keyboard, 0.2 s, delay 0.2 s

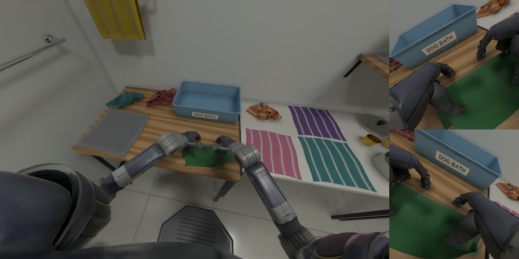R 123 596 331, -25 97 7, 11 -4 99, 83, tips 14 -2 124, 24 97 126, 7 96 125, -10 40 66, -22 39 59. L 5 594 350, 26 97 -3, -26 4 -96, 82, tips 13 1 125, 24 -96 125, 6 -96 125, -10 -40 66, -22 -39 59. Base. Head 10 52. Camera 618, 0 79 62, 100 0 0

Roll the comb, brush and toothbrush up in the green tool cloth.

R> f1 L> f1 s1
